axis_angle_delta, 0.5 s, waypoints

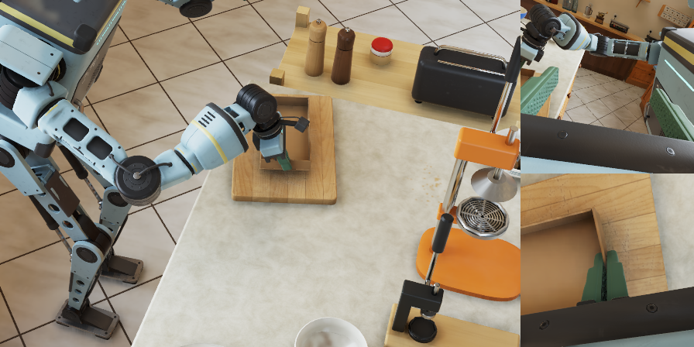R 617 -104 63, 35 11 -93, 25 -97 -1, 2. L 361 202 299, -3 -100 -7, -99 2 14, 110. Camera 884 -1481 1566, -16 65 -74, 96 27 4

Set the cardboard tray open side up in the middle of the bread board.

right position: 0.0 0.0 -1.3; rotation: 0.92 0.39 -0.06 0.1; gripper: 0.0
left position: 0.0 0.0 0.0
